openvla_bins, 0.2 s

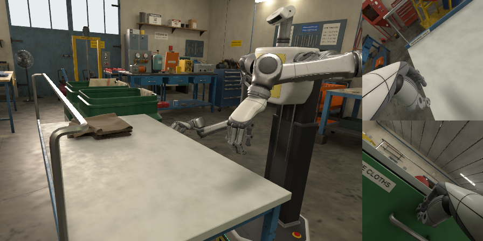R -58 103 1555, -65 73 -22, -52 -64 -56, 0, tips 17 42 133, 25 52 135, 6 50 133, -11 55 131. L 184 74 717, 17 90 40, 80 -36 47, 30, tips 15 -28 135, 24 -73 135, 7 -73 135, -11 -74 131. Base. Camera 1236, 4 -96 -26

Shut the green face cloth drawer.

126 128 127 128 128 128 0 128 128 128 128 128 128 128 128 128 128 128 128 128 128 128 128 128 128 72 128 128 128 128 128 128 128 128 128 128 128 128 128 128 128
